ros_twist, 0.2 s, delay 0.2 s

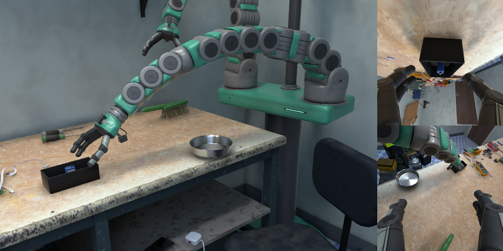R 526 -225 316, 61 39 -69, 70 -67 24, 126, tips 0 -75 146, 12 74 147, -12 74 147. L 979 -87 71, 76 -10 -65, 13 99 0, 95, tips 0 57 146, 12 -56 146, -12 -56 146. Camera 1460 868 491, -66 -68 -31, -71 70 -3

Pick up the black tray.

right_twist: {linear: {x: 0.000, y: -0.001, z: 0.000}, angular: {x: 0.00, y: 0.00, z: 0.00}}
right_gripper: {position: 0.126}
right_thumb: {thumb_x: 0.000, thumb_y: 0.000, thumb_z: 0.000}
right_index: {index_x: 0.000, index_y: 0.000, index_z: 0.000}
right_middle: {middle_x: 0.000, middle_y: 0.000, middle_z: 0.000}
left_twist: {linear: {x: 0.073, y: -0.015, z: -0.064}, angular: {x: 0.00, y: 0.00, z: 0.00}}
left_gripper: {position: 0.091}
left_thumb: {thumb_x: 0.000, thumb_y: 0.036, thumb_z: -0.004}
left_index: {index_x: 0.000, index_y: -0.026, index_z: -0.004}
left_middle: {middle_x: 0.000, middle_y: -0.026, middle_z: -0.004}
